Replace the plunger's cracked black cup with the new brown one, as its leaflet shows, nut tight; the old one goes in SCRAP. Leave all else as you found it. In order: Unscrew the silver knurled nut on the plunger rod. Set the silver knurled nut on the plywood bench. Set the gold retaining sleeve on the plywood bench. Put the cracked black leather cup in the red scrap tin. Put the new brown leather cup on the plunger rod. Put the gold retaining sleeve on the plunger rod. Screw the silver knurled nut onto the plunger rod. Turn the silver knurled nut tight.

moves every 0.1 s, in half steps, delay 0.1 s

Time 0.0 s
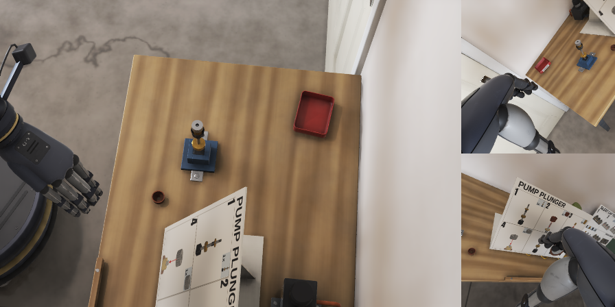C567 R437762353500600500587500451096t515488623i521606624m504606625r487607622l472604602e352739321 L453763463500600500413500549096t515512623i521394624m504394625r487393622l472396602e402763531

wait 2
Li501500500r500511501l500502501
Li502500500m501500500r500542494l502524507
Lm502500500r502564467l506554496
Li502500500r503553448l507562468
Lr502525453l504539454
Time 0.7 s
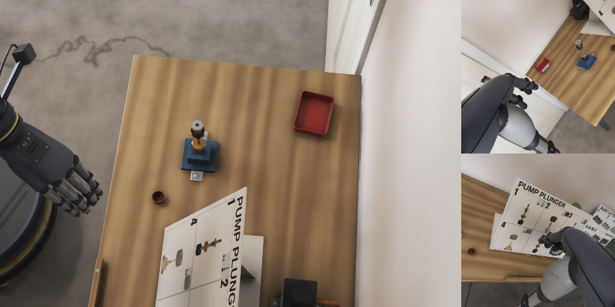C567 R437762353500600500587500451096t515488623i521606624m504606625r487607622l472604602e352739321 L453763463500600500413500549096t515512623i523395624m506394625r489456593l477448599e402763531

Lr501504475l501512464
Ll501500485
Lr500500497l501500497
Ll501501497 B505500497
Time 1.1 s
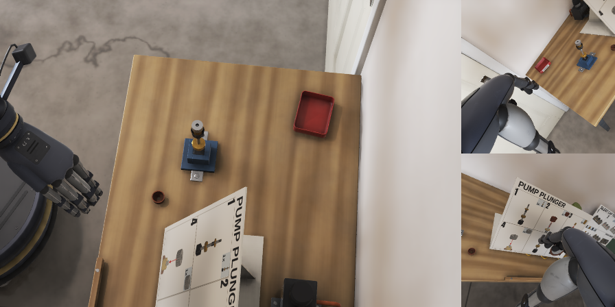C567 R437762353500600500587500451096t515488623i521606624m504606625r487607622l472604602e352739321 L453763463500600500413500549096t515512623i524395624m506394625r490460568l478461563e402763531

Ll500499497 B517500489
Ll500500498 B532499478
R509508489 Ll500500499 B544499469
L512506486 B552498465
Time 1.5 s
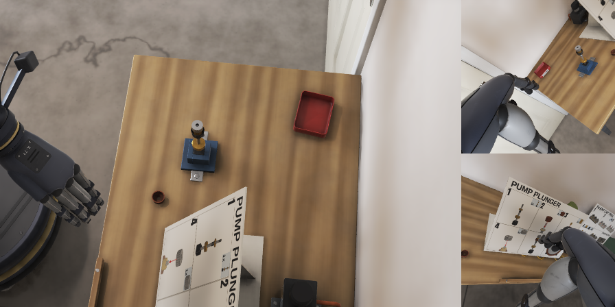C567 R440761343500600499585499447096t515488623i521606624m504606625r487607622l472604602e356739311 L462762452501600499415501553096t515512623i524395624m506394625r490460566l478461560e418763519

B554498463
B549498466
B540499474
B527499483
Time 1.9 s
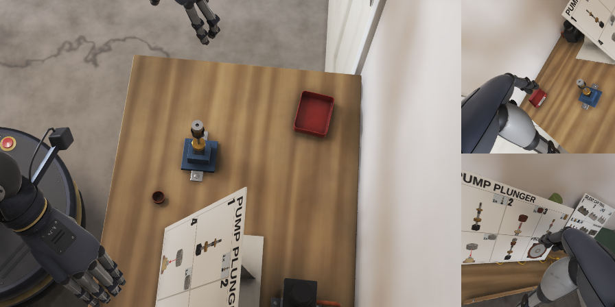C567 R450763314500600500578501438096t515488623i521606624m504606625r487607622l472604602e362740295 L484763421500600500422500562096t515512623i524395624m506394625r490460566l478461560e445763495

R495494510 L492496510 B512500493
hold
hold
hold
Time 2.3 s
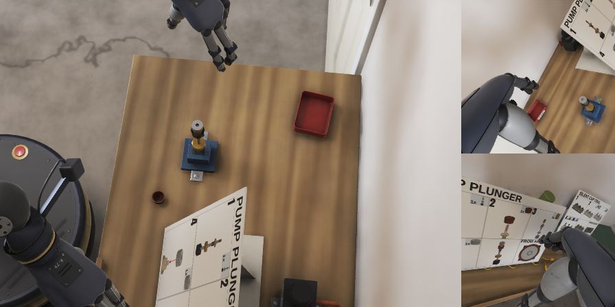C567 R452762310500600500577500436096t515488623i521606624m504606625r487607622l472604602e363739293 L487763416500600500423500564096t515512623i524395624m506394625r490460566l478461560e448763492

hold
hold
L502504490500512500500t500495501i500506501m500505500
L498506486500526500500i500508501
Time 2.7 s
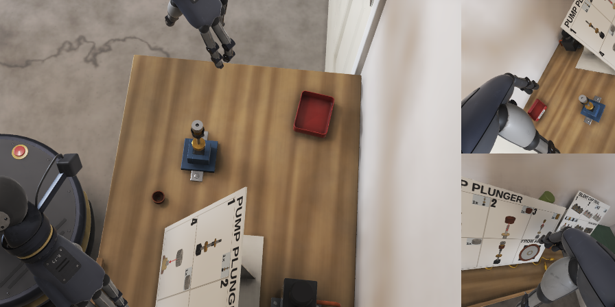C567 R452763310500600500577500436096t515488623i521606624m504606625r487607622l472604602e363739293 L487763415500600500424500564096t515512623i524395624m506394625r490460566l478461560e448764492

L497510481500532500500i500507501m500505500
L500516479500534500500t500493500i500505500m500505500
L501520477500536500500i500504500m500505500
L501520477500536500500t500494500i500504500m500505500
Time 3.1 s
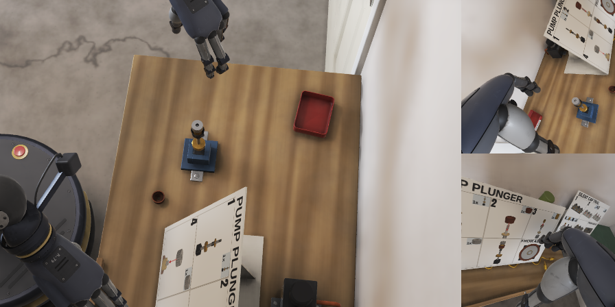C567 R452762310500600500577500436096t515488623i521606624m504606625r487607622l472604602e363739293 L487766411500600500442500581087t515504624i524404626m506401625r490460566l478461560e449767489

R500498503 L499520482500534500500t500495500i500504500m500505500
R500498503 L498520483500534500500t500494500i500504500m500505500
L499522484500534500500i500504500m500505500
L501522483500536500500t500494500i500504500m500505500
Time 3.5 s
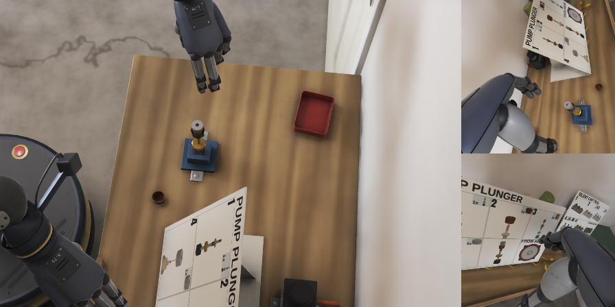C567 R452762310500600500577500436096t515488623i521606624m504606625r487607622l472604602e363739293 L487770407500600500465500594074t515497624i524409625m506407625r490460566l478461560e451771485

L499522482500536500500i500504500m501505500
L499522482500534500500t500495500i500505500m501505500
L501522483500534500500i500504500m500505500
L501522483499534501500t500493500m500503500l500500499
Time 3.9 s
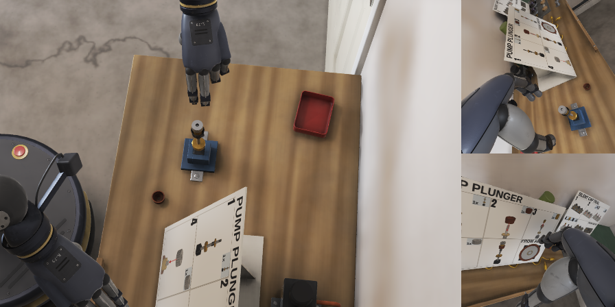C567 R452762310500600500577500436096t515488623i521606624m504606625r487607622l472604602e363739293 L487775403500600500492500600063t515492624i524414625m507413625r490460566l478461560e453774479

L499522484500534500500t501475497i499511499m499511498r500499498l501500498
L499522484500536500500t500495500i500505500m500505500r500499500l501500500
L499524484500536500500m500504500
L499524484500534500500t500499500i500503500m500503500r500500499l500500499
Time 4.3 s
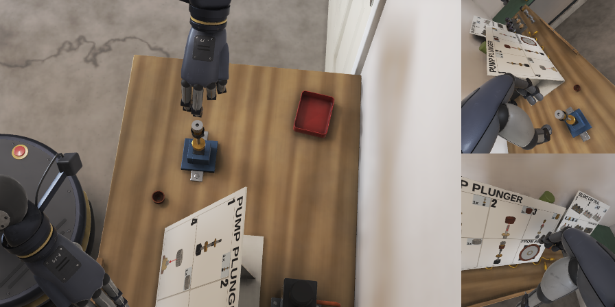C567 R452762310500600500577500436096t515488623i521606624m504606625r487607622l472604602e363739293 L487780400500600500519500598041t516478623i523422625m506421625r490460566l479461559e455777472

L499526487500534500500t500502500i500502500m500503500r500501500l499500500
L499524487500534500500t500493500i500504500m500503500r500500499l500500499e507502478
L498524489500534500500t501479495i499512498m500511498r500500498l500500498e509490483
L499526490500534500500t500498501i500505500m500504501r500500501l501500501e509486486
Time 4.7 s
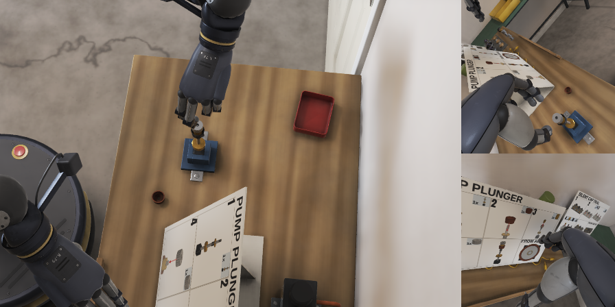C567 R452762310500600500577500436096t515488623i521606624m504606625r487607622l472604602e363739293 L487786397500600500544500590039t515478624i523425625m506424625r490460565l478461559e457777467

L500526492500536500500m500503501e508486488
L499526493500536500500t500501501i500501500m500501500r500500501l500500501e509486483
L500526494500532500500t499502500i501501500m500502500r500500501e508488485
L500524497500528500500t500491498i500504499m500505499r500500499e508488488
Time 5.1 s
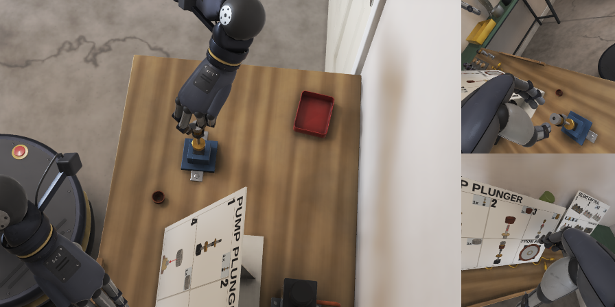C567 R452762310500600500577500436096t515488623i521606624m504606625r487607622l472604602e363739293 L487792395500600500566500575028t516473624i523431625m506430625r490460566l479461559e459774464

L500514500500518500500t499503501i501500501m500501501r500500501e505492493
Lt500503501l501500500
hold
hold
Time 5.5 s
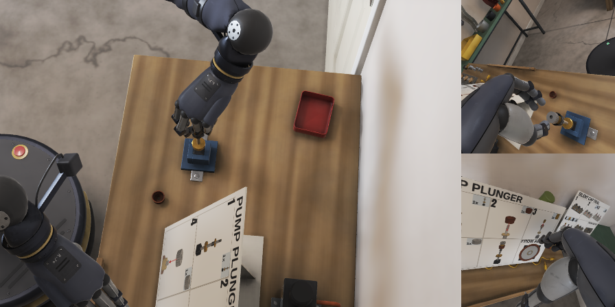C567 R452762310500600500577500436096t515488623i521606624m504606625r487607622l472604602e363739293 L487795395500600500574500567027t515474624i524431626m506432625r490460566l479461559e459773463

L500510500
L503524500t500499500i500501500m500501500r500500499
L503532500
L501534499t500498500i499502500
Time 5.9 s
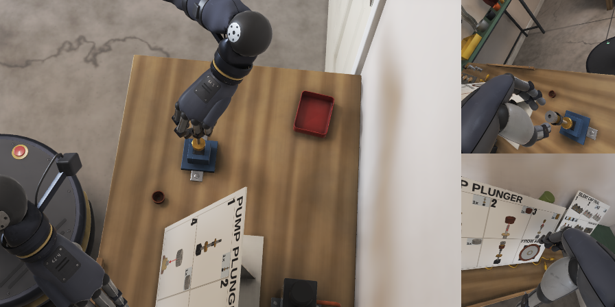C567 R452762310500600500577500436096t515488623i521606624m504606625r487607622l472604602e363739293 L487798395500600500574500567028t515475624i524432626m506432625r490460566l479461559e459775463

L500528500t500499500i500501500
L499522501t500496500i500505500m500504500
L500512500t500495500i500506500m500505500
Lt500495500i500506500m500505500
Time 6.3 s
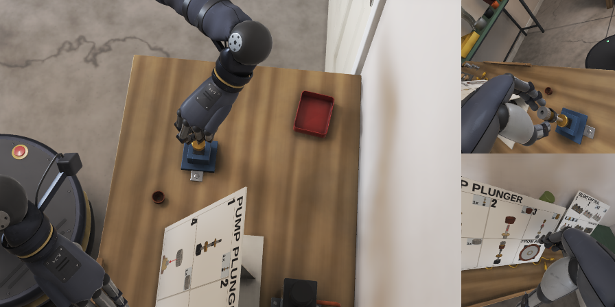C567 R452762310500600500577500436096t515488623i521606624m504606625r487607622l472604602e363739293 L487804395500600500574500567022t515472624i524435626m506434626r490460566l479461559e458776464

Lt500498500i500502500m500502500
Lt500496499i499503499m500502499
Lt501491497i499505498m500503498r500500497l500500498
L500500500500492500500t501491497i499506498
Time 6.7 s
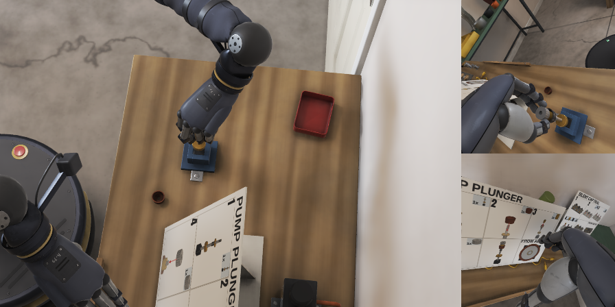C567 R452762310500600500577500436096t515488623i521606624m504606625r487607622l472604602e363739293 L487804395500600500574500568015t515469624i524437626m506439625r490460565l479461559e458777464

L500500500500452500500t501490497i499508498m500504499r500500497l501500497
L499498501501410499500r500500497
L498498504501392499500t502491498i498509498r500500497l501499498
L497498503499390499500t504489497i498509497m500503499r500500497l500500498e464468592
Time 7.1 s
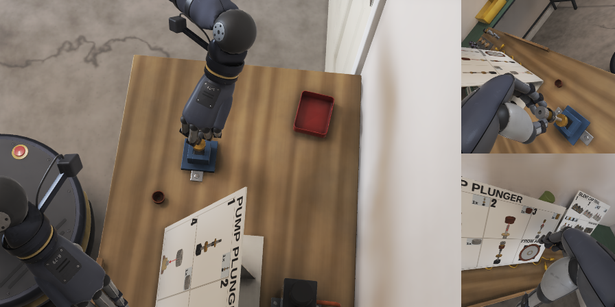C567 R452762310500600500577500436096t515488623i521606624m504606625r487607622l472604602e363739293 L487804395500600502527498596012t513467624i524438626m506441624r490460562l479461556e453776478

L497498500499396499500t505488497r500500497l500500498
L497498497499404499500t505487497i498510497m500504499l500500498
L499498496499408499500t505487496r500499497l500499498
L497500497499408499500e497506503
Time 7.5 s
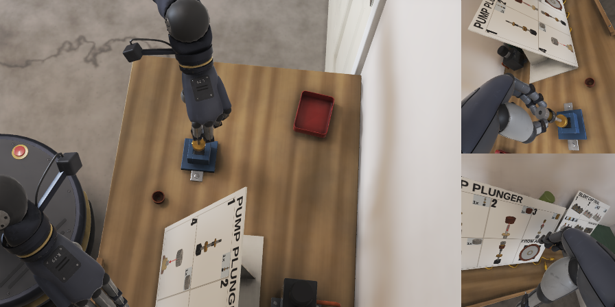C567 R452762310500600500577500436096t515488623i521606624m504606625r487607622l472604602e363739293 L487804395500600501454499589012t514467624i524438626m506442624r490460559l479460553e448770489

L499500499499404499500t504490497i499508498m500502499l500499498
L499500499500396500500t504492498i499507498m500501499r499499499
L500500497500390500500t504493498i499506498m500500499l500499499
L502500496501386499500t504494499r499498500
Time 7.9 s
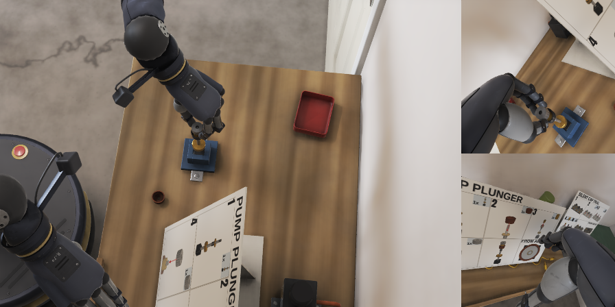C567 R452762310500600500577500436096t515488623i521606624m504606625r487607622l472604602e363739293 L487804395499600500405500532012t514468624i524439626m506442624r490459557l478459551e451777480

L499500496501390499500l500499501e531538391
L497498494503414500500t505490498i499507498m500501500e532490419
L497498494503440500500t506487497i499508498m500502500e536434456
L500500497503450500500m500503499r500499499l500500499e535406473
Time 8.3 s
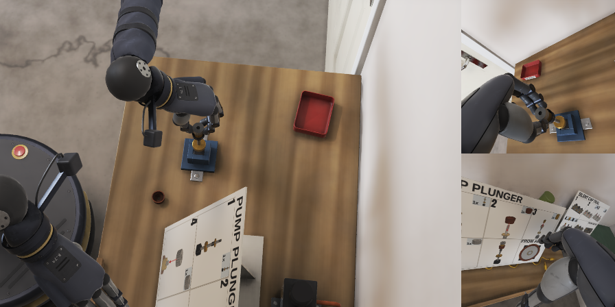C567 R452762310500600500577500436096t515488623i521606624m504606625r487607622l472604602e363739293 L487804394500600500405500468013t514468624i524439626m506441624r490458557l478458552e458775465

R499500499 L500500497501452501500t506490497i498507498e530404470
L502500496501458501500t504494498i499505498m500501499e521420470
L503498497501472501500t501498499i500501499m500501500r500501500l500500501e511454479
L501498499501498501500t500501500i500499500m500499500r500501501e503472500
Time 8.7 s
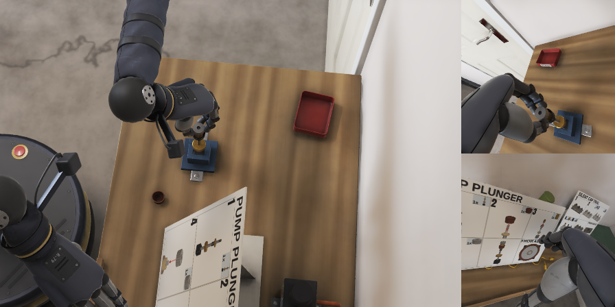C567 R452762310500600500577500436096t515488623i521606624m504606625r487607622l472604602e363739293 L487804394501600500419501442013t514468624i524439626m506441624r490457556l478458551e463759460

L501500499500550503500t500502500i500497500m500497500e492466545
L500500500500596503500t501503500i500496500m500496500
R500500503 L499498501499614501500t501504500i500495500m500495500
L498500504500616500500t501504500i500495500m500494501r500502503l500500501
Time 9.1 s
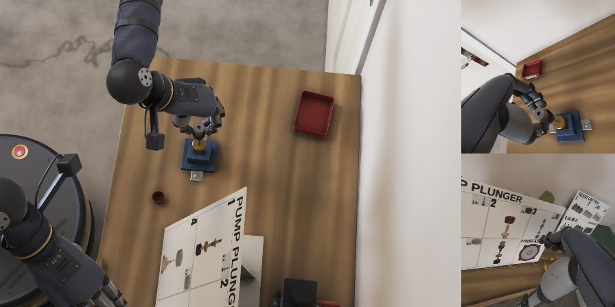C567 R452762310500600500577500436096t515488623i521606624m504606625r487607622l472604602e363739293 L487804394500600500400500507022t514472624i524434626m506436624r490458557l478458552e459754474

L500500503500612500500i500498500m500494501r500503504l501503503
L501498501499606501500t501501500m500497501r500501506l501501503
L501498501499596501500l502503504
L501498501499586501500r500499503
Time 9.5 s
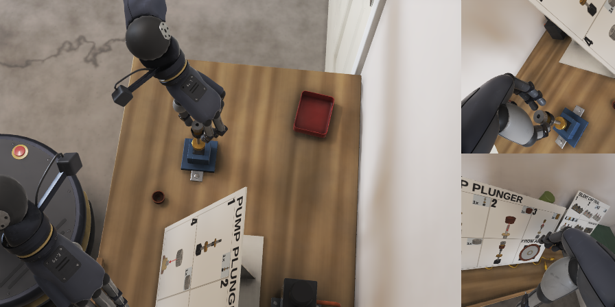C567 R452762310500600500577500436096t515488623i521606624m504606625r487607622l472604602e363739293 L487804395500600501433499574027t515474624i524432626m506432625r490460563l479461556e451753490

L501498501499580501500r500500502l501501503
L503500500499580501500r500500502
L503500500499580501500
L501500499499582501500r500500501l500500501
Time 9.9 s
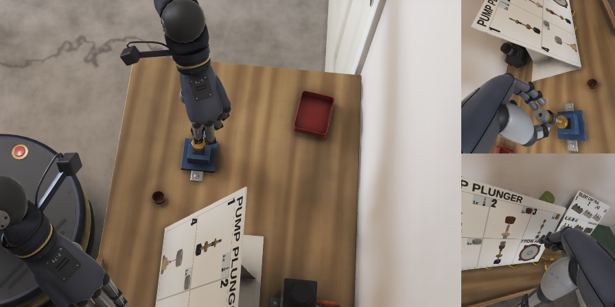C567 R452762310500600500577500436096t515488623i521606624m504606625r487607622l472604602e363739293 L487804395500600501480499598027t515474624i524432626m506432625r490460565l479461558e450754490

L500500500499588501500
L501498499499594501500t500499500i499502500m500501500l500500501
L501500499500604500500t500498500i499503500e539508424
L500500497500612500500t501493499i499505499m500503499r500500499l500499499
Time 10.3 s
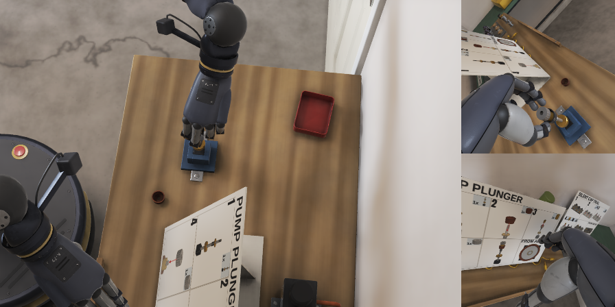C567 R452762310500600500577500436096t515488623i521606624m504606625r487607622l472604602e363739293 L487804395500600500549500587025t515473624i524434626m506433625r490460566l479461559e457756478

L500498497500616500500t500495500i500506500m500505500r500500501l500499500
L499500499501618501500r500500501e532498387
L500498500503586500500t499502501i501500500m500504501r500500501
L500498500503538500500t500499500i500502499m500500499
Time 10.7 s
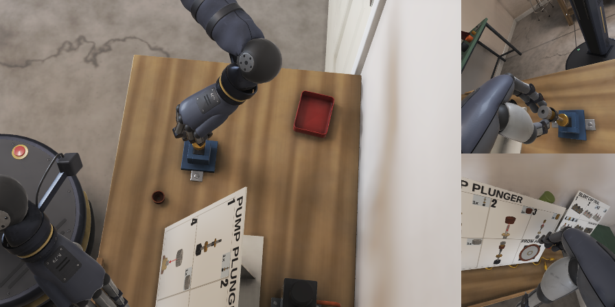C567 R452762310500600500577500436096t515488623i521606624m504606625r487607622l472604602e363739293 L487804394500600500596501527017t515469624i524438626m506438625r490460567l478460559e463756457

L500500503501480499500t501493498i499505498m500502499r500500498l500500499
L501502504501424499500t501485496i499509498m500505498r500500497l501500497
L500500506501392499500t501486496i499509498m500506498
L498498504501382499500r500500497e464492609
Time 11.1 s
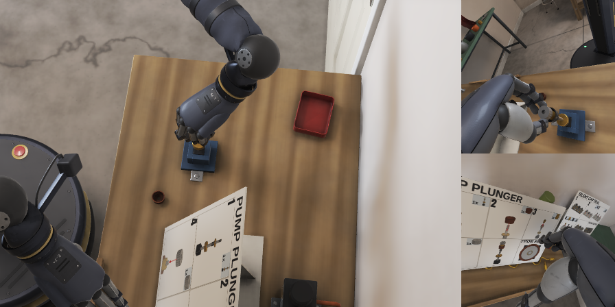C567 R452762310500600500577500436096t515488623i521606624m504606625r487607622l472604602e363739293 L488804395500600501575499566010t513465623i525438626m506442623r490460564l479460557e461757469

L499498501500386500500t504490497i498511497m500503499r500500497l501500498
L497500500499392499500t506491498l500500498
L497500500499398499500t505494499i498508498m500500501r500500497l500500498
L494498500499408499500t504495499i499505498m500498501r500500497l500500498
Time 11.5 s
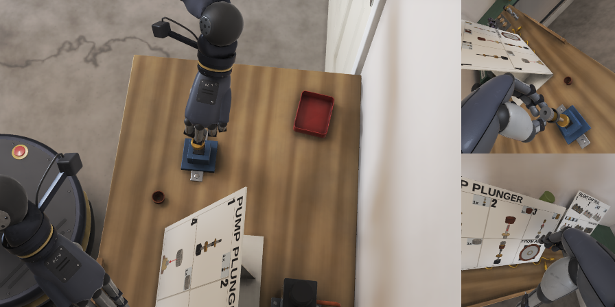C567 R452762310500600500577500436096t515488623i521606624m504606625r487607622l472604602e363739293 L488804395500600501504499600004t512463623i524443625m506445623r490460561l479460555e452755487

L493498498499416499500t504497499i499503499m500498501l500499498
L492498497499420499500t504499500m500498501r500499498
L492498497499420499500t505500501i500501500
L490498495499418499500t506501501m500499501r500499501l500500501
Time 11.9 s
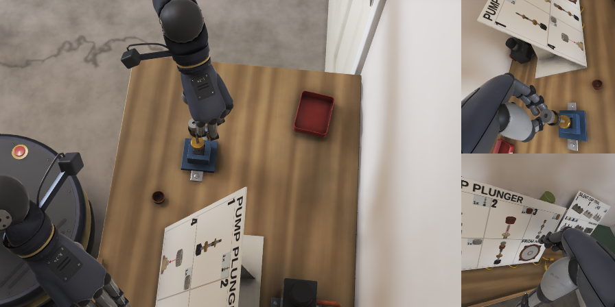C567 R452762310500600500577500436096t515488623i521606624m504606625r487607622l472604602e363739293 L488804395500600501445499584003t509462622i523445624m506442624r490459558l479459553e449754491

L492500494500412500500i500496501m500498501r500499502l500500502
R496500496 L491500490500404500500t507502501i500500501m500499500r500500503l500501503
R496500496 L491498490500394497500r500500503
L493498490500388497500t506506502i500497500m500499500l500501502e547508406
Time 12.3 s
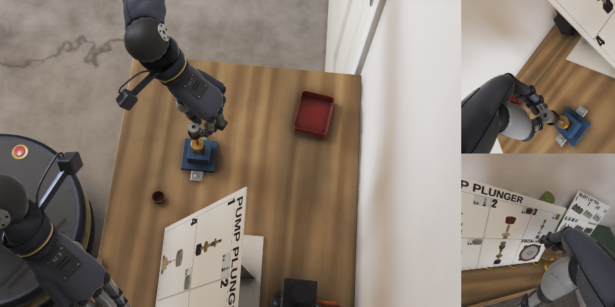C567 R452762310500600500577500436096t515488623i521606624m504606625r487607622l472604602e363739293 L487804396499600501404499527005t508462622i524443626m506441624r490459561l478460555e455756483

L495498488500384497500t507506502r500500502l500500502e546504393
L496498487500398497500r500500502e536508400
L498500486501442499500t510503502m500499501r500500502l500500502e520502439
L502500490501482499500t513500501r500500502e507502475
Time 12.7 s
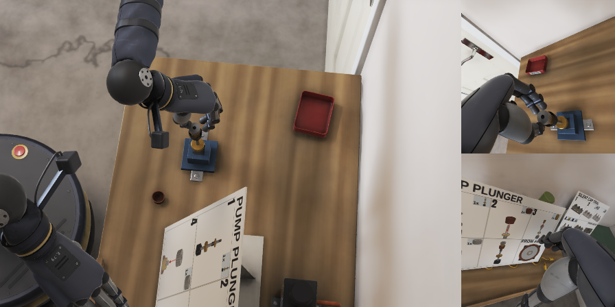C567 R451762310500600500577500436096t515488623i521606624m504606625r487607622l472604602e363739293 L487804394499600500408499461016t512470625i524439625m506440625r490459564l478460558e462757465

L501498499t509498500i500501500
R501498504 L500498503t506497500r500501501l501500501
Lt503496499r500501501
R500500500 L500500500t501496499m500501499
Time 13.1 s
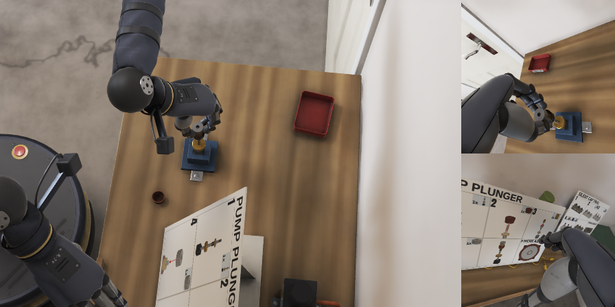C567 R452762310500600500577500436096t515488623i521606624m504606625r487607622l472604602e363739293 L487804394500600500408500460015t520469625i524439626m506439626r490460565l479461559e462757465

Lt500496499
Lt498504499i500493500m500494499
Lt497505499i500492499m500493499
Lt496506499i500492499m500493499
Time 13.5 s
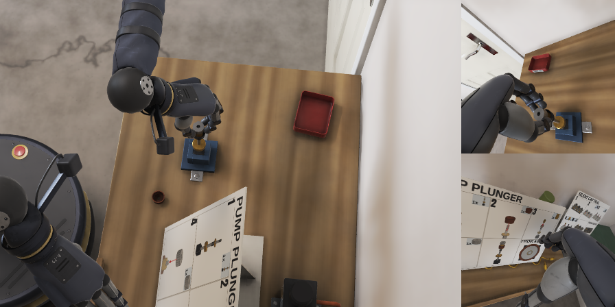C567 R452762310500600500577500436096t515488623i521606624m504606625r487607622l472604602e363739293 L487804394500600500408500460022t519471624i524434625m506434625r490460566l479461559e462757465

Lt496503500i500498500m500498500
L497500500500524500500
L497500503500566500500m500501501
L498498507500596500500
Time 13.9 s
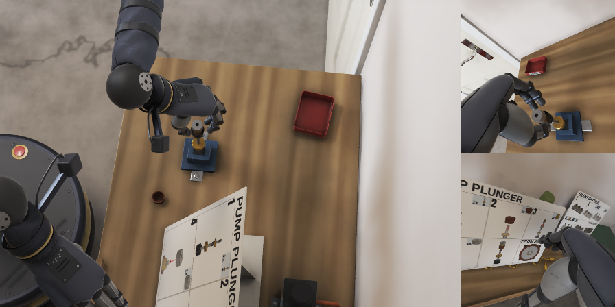C567 R452763310500600500577500436096t515488623i521606624m504606625r487607622l472604602e363739293 L487804394500600501402500482027t515474624i524432625m506432625r490460566l479461559e460756471

L498498507499608501500
L498498504499606501500
L500498500497600500500
R499500496 L500498497497594500500
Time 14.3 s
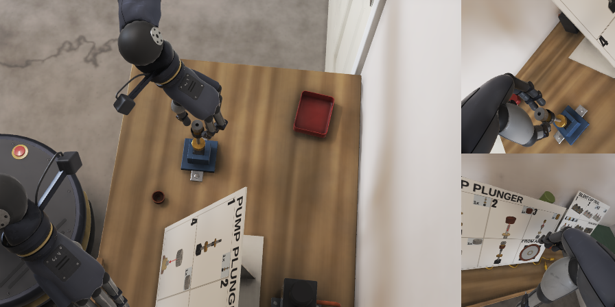C567 R452762310500600500577500436096t515488623i521606624m504606625r487607622l472604602e363739293 L486804395500600501423499563027t515474624i524432625m506432625r490460566l479461559e451754488

R499500496 L501498499499586501500
R500500500 L501498501497580500500
L501498501497580500500e500496503
L503498500499580501500
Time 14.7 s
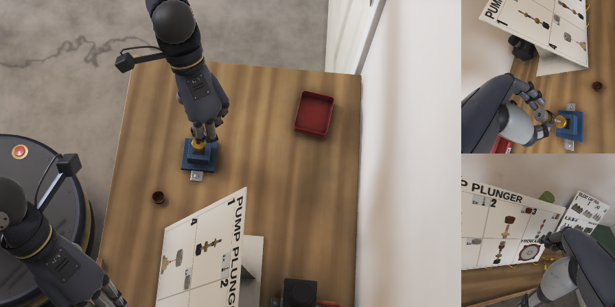C567 R452762310500600500577500436096t515488623i521606624m504606625r487607622l472604602e363739293 L487803395500600501474499597027t515474624i524432625m506432625r490460566l479461559e449754491

L504498499499580501500
L501500499499588501500
L500500500499598501500
L500498500500606500500t500498500i500501500m500501500e538508425
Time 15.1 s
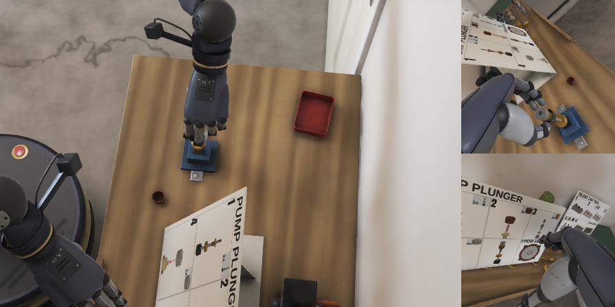C567 R452762310500600500577500436096t515488623i521606624m504606625r487607622l472604602e363739293 L487803395500600500532500595027t515474624i524432625m506432625r490460566l479461559e455756482

L500498497500608500500t500494499i500503499m500504499r500500499l500500499
L500498497500610500500t500496500i500505500m500505500r499500500l500500501
L500500497500612500500t500496500m500505500e529498398
L499500499503586500500i500503500m500504500r500500501
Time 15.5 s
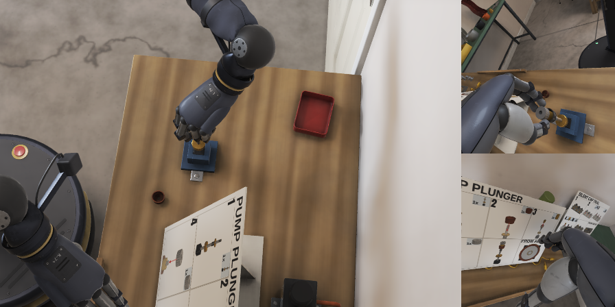C567 R452762310500600500577500436096t515488623i521606624m504606625r487607622l472604602e363739293 L487803395500600499592500540018t515470624i524436625m506437625r490460566l479461559e462757462

L500498500503540500500t500497500i500504500
L500500503501484499500t500497499i500502499r500500499l500500499
L500500503501428499500t501491497i499505498m500503498r500500497l500500497
L500500506501394499500t501487496i499506498m500505498l501500497
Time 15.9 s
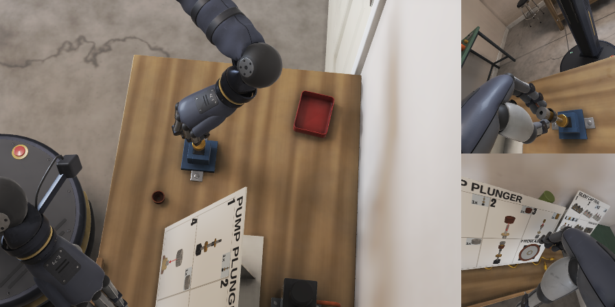C567 R452762310500600500577500436096t515488623i521606624m504606625r487607622l472604602e363739293 L487803395500600500588500547014t515468624i524437625m506440625r490460565l478460559e462757463

L498498504500384500500t502489497r500500497e465494604
L499498501500386500500i499508498r500500497l501499498
L497498500499392499500t503489497i498509498m500505498l501500498
L497498500499398499500r500500497l500500498
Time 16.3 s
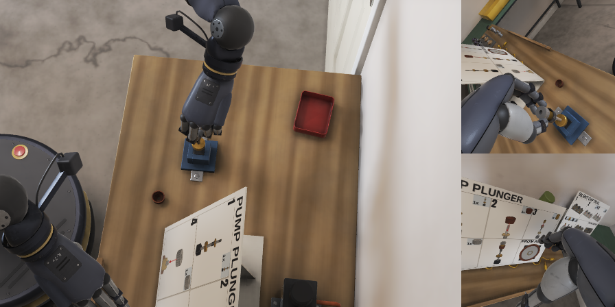C567 R452762310500600500577500436096t515488623i521606624m504606625r487607622l472604602e363739293 L487803395500600501524499597012t514467624i524438625m506441624r490460562l479460556e454755484

L497500500499408499500t504488497r500500497l500500498
L497500500499416499500
L499498499499420499500r500499497l500499498
L497500497499420499500
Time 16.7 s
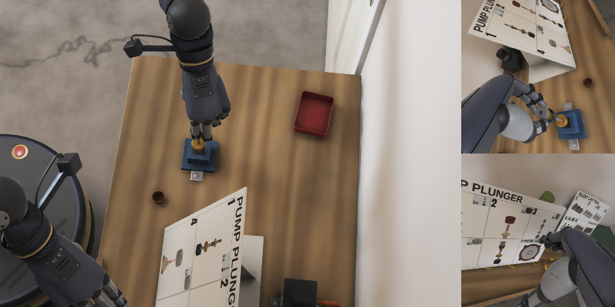C567 R452762310500600500577500436096t515488623i521606624m504606625r487607622l472604602e363739293 L487803395500600501460499591012t514467624i524438626m507442624r490460559l479460553e449753492

L499500499500418500500
L499500499501416499500r500499499l500499498
L500500497501408499500
L500500497501398499500
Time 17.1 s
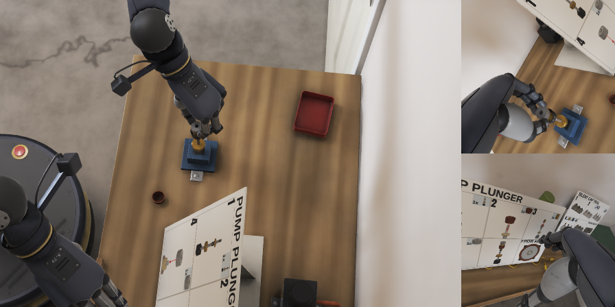C567 R452762310500600500577500436096t515488623i521606624m504606625r487607622l472604602e363739293 L487803395499600500413499549012t515467624i524438626m507442624r490459557l478458551e452755487

L499500496501390499500t504489496m499503499r499499499e545512416
L499500496501386499500t504489497e546506399
L500500497503384500500r500498499
L500500497503394500500t503492498i499506498m500502499r500499500e532494401
